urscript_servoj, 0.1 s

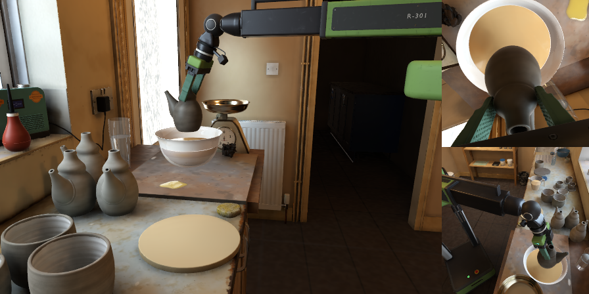R joints -33 216 0 -66 0, 750 462 260, 33 22 -92, -55 84 0, 62. Torso joints 894. Camera -271 1058 388, 78 -57 -26, -59 -81 0
servoj([-0.5817, 0.216, 0.0035, -1.1565, -0.0001])
rq_move(110)
set_torso([0.894])

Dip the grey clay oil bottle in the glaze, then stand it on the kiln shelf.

servoj([-0.5818, 0.218, 0.0036, -1.1621, -0.0002])
rq_move(131)
set_torso([0.868])
